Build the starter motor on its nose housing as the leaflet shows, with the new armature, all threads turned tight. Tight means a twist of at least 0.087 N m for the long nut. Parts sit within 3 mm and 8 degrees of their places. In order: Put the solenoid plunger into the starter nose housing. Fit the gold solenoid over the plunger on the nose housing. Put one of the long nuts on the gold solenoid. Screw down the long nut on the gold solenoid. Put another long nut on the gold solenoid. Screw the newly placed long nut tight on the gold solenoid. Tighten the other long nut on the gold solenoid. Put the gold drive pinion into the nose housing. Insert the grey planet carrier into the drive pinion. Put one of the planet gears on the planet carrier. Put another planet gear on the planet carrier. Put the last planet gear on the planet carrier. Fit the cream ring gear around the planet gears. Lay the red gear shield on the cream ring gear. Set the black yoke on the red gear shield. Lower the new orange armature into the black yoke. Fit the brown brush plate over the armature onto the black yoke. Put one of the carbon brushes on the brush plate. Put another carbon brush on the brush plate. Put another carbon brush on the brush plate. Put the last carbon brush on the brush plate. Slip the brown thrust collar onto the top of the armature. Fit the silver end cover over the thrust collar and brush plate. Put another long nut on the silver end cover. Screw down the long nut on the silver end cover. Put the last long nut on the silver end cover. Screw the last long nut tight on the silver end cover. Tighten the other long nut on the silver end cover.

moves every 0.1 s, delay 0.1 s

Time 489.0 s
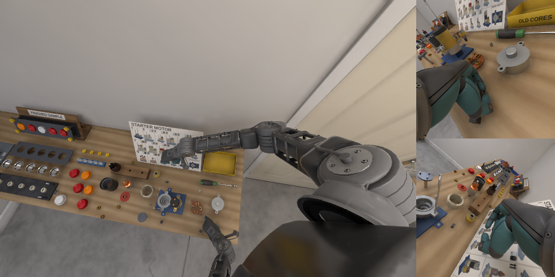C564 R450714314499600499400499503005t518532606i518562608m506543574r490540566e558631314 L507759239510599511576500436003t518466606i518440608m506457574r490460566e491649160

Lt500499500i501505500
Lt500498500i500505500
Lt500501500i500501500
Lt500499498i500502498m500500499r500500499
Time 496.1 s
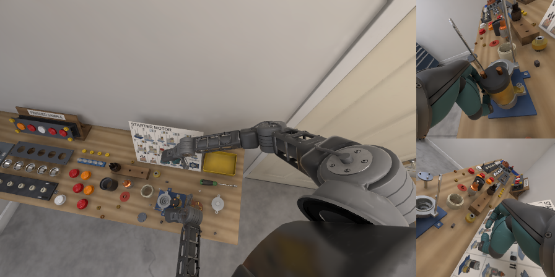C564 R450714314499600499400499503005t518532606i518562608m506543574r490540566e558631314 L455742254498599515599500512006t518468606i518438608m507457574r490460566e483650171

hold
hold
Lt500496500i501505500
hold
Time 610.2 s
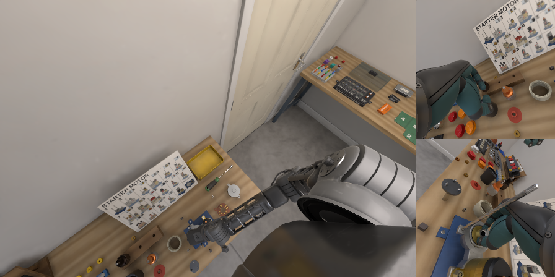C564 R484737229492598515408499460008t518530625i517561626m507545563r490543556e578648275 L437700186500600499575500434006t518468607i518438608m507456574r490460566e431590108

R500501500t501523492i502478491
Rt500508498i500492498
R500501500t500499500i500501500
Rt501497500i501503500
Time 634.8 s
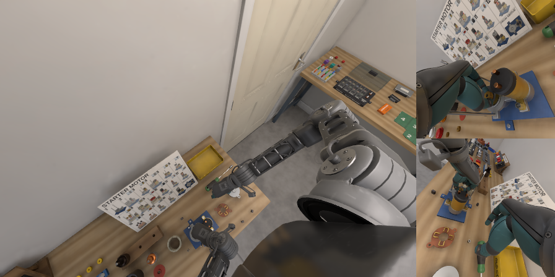C564 R515714275500600500407500464036t515512625i515581626m506544574r490540566e601613319 L490733229486596476586500448007t515469624i516438625m506455564r490457557e472649157

L500503500
hold
Lt501492498r500501501
Lt500490498i501509498
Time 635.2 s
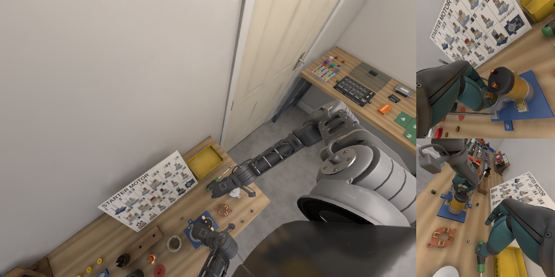C564 R515714275500600500407499464036t515512625i515581626m506544574r490540566e601613319 L490734229486596477586500448007t515469624i515438625m506455564r490457557e473649157

Lt501489497i502510497m500500499r500500499
Lt501487496i502512496
Lt501490497i501509497
Lt500497499i500503499r500500501
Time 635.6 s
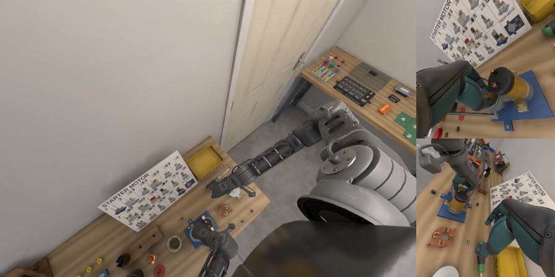C564 R515714275500600500407499464036t515512625i515581626m506544574r490540566e601613319 L490734229486596477586500448006t515469624i516438625m506455564r490457556e473649157

Lt500501500i500499500m500500501
Lt500503500i500497500
Lt500503500i500496500
hold
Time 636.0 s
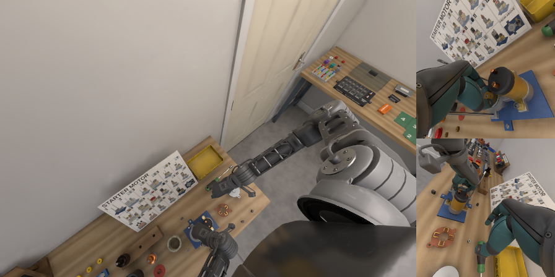C564 R515714275500600500407499464036t515512625i515581626m506544574r490540566e601613319 L490734229486596477586500448010t515471624i515437625m506455564r490457557e473649157

hold
L500501500i499497501
hold
hold
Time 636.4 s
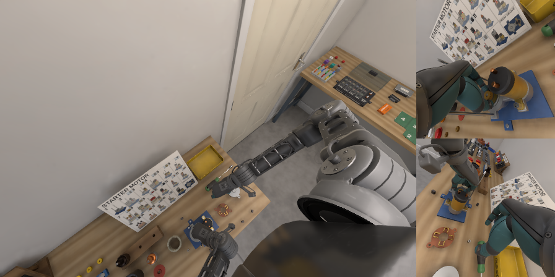C564 R515714275500600500407500464036t515512625i515581626m506544574r490540566e601613319 L490734229486596477586500448012t515473624i515435625m506455564r490457557e473649157

hold
L500488499i500497500
L500474499e492498493
L500461500i501500500m500501503r500501503e489497491
L499454501i500501500m500501505r500501505e490497491
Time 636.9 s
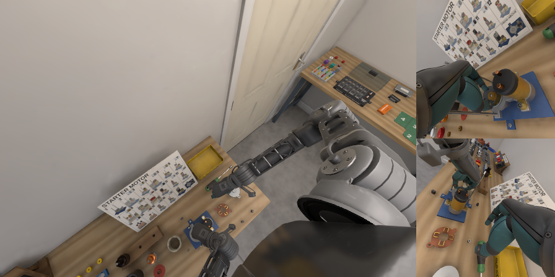C564 R515714275500600500407499464036t515512625i515581626m506544574r490540566e601613319 L490727229486596477586500448014t515473624i515432625m506455565r490458558e470648155

L500449500i500502500m500500504r500502506e492497490
L498449497500499500500m500499504r500501505e492496490
L492456488502498499500m500499504e487493483
L483468478503498499500m500500502r500500502
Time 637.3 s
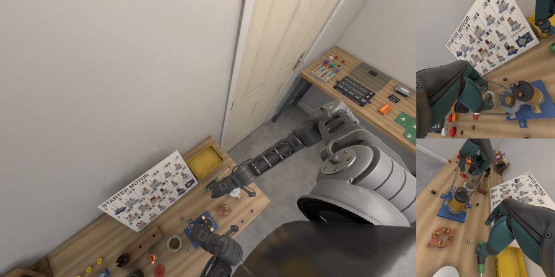C564 R515714275500600500407499464036t515512625i515581626m506544574r490540566e601613319 L489706228487597477586499449013t515473624i515433625m506456570r490460565e466646150

L476489468504498500500m500500502
L472507463504497500500t501503500i500497500m500500502
L470517461504497499500
L470519461504497499500t500503500e474473466
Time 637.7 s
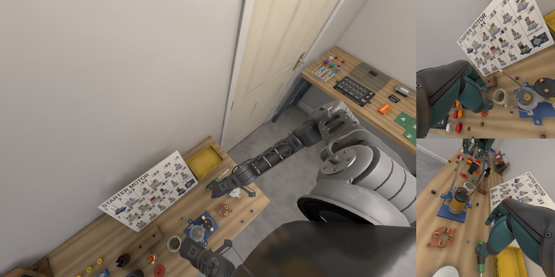C564 R515714275500600500407499464036t515512625i515581626m506544574r490540566e601613319 L479703215489598482588501452015t515474624i515432625m506456573r490460566e456638134

L471519461505497499500m500501501e475472470
L471519461505497499500
L471519461504497499500
L470519461504497499500
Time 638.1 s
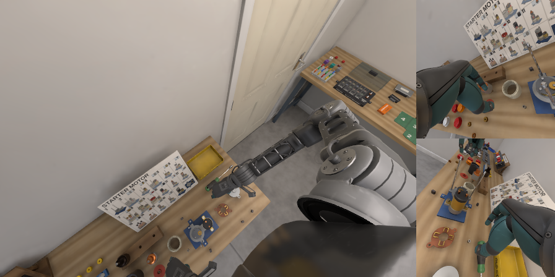C564 R515714275500600500407499464036t515512625i515581626m506544574r490540566e601613320 L467711198491599488590503456017t515476624i515431625m506457574r490460566e447626122

L470519462504498499500
L471519461504498499500
L471520462505497499500e486476488
L472521462505497499500e488480492
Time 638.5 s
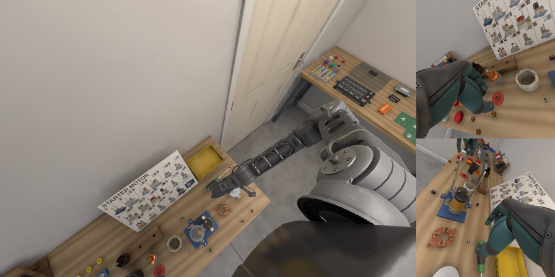C564 R515714275500600500407499464036t515512625i515581626m506544574r490540566e601613320 L455719183493600494591504460017t515476624i515431625m506457574r490460566e441615115

L474527467504497499500
L480534473503498499500
L489537484503498499500
L496536493
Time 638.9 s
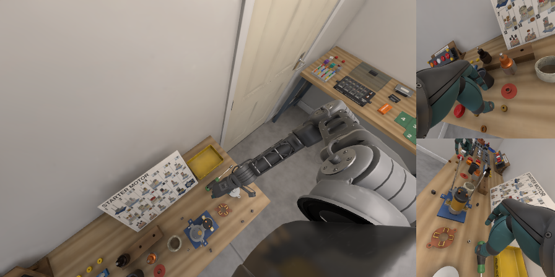C564 R515714275500600500407499464036t515512625i515581626m506544574r490540566e601613320 L445731170494600500593505463017t515476624i515431625m506457574r490460566e441614114

L499530499
L500522501
L500512500500500500500
hold
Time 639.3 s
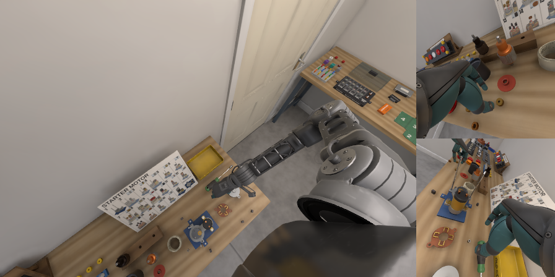C564 R515714275500600500407500464036t515512625i515581626m506544574r490540566e601613319 L445743169495600501593505464017t515476624i515431625m506457574r490460566e445621117

hold
hold
L501510503
L502519505
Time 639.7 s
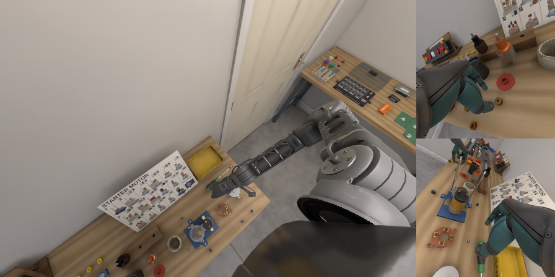C564 R515714275500600500407499464036t515512625i515581626m506544574r490540566e601613319 L444745169495600501593505464017t515476624i515431625m506457574r490460566e445622118

L502522505
L500518501
L499515500
L500512500
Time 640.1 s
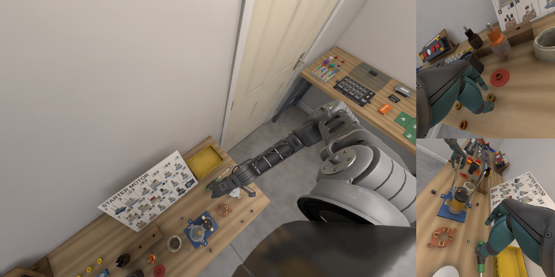C564 R515714275500600500407500464036t515512625i515581626m506544574r490540566e601613319 L445753170495600501593505464017t515476624i515431625m506457574r490460566e449627122

L500507500
hold
hold
Lt500495500i499505500
hold
